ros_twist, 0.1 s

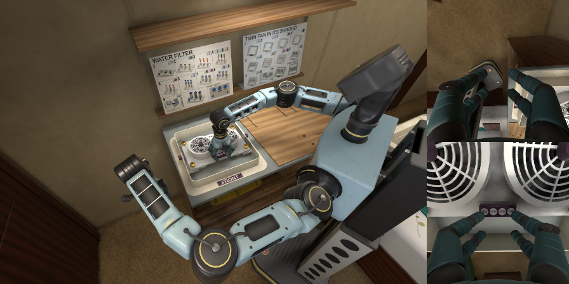R 488 87 84, 0 0 -100, -47 -88 0, 41, tips 18 -29 131, 19 29 131, -19 30 131, -19 -29 131. L 456 446 179, -8 -15 -99, 86 -50 0, 32, tips 19 24 131, 19 -24 131, -19 -24 131, -19 24 131. Base. Camera 74 566 828, 48 -50 -72, -76 -65 -6

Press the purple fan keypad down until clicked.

right_twist: {linear: {x: 0.005, y: 0.003, z: -0.006}, angular: {x: 0.06, y: 0.06, z: 0.01}}
right_gripper: {position: 0.032}
right_thumb: {thumb_x: 0.000, thumb_y: -0.025, thumb_z: 0.010}
right_index: {index_x: 0.000, index_y: 0.056, index_z: 0.008}
right_middle: {middle_x: 0.000, middle_y: 0.047, middle_z: 0.008}
right_ring: {ring_x: 0.000, ring_y: -0.047, ring_z: 0.008}
left_twist: {linear: {x: 0.000, y: 0.000, z: 0.000}, angular: {x: 0.00, y: 0.00, z: 0.00}}
left_gripper: {position: 0.032}
left_thumb: {thumb_x: 0.000, thumb_y: 0.000, thumb_z: 0.000}
left_index: {index_x: 0.000, index_y: 0.000, index_z: 0.000}
left_middle: {middle_x: 0.000, middle_y: 0.000, middle_z: 0.000}
left_ring: {ring_x: 0.000, ring_y: 0.000, ring_z: 0.000}
cmd_vel: {linear: {x: 0.000, y: 0.000}, angular: {z: 0.00}}
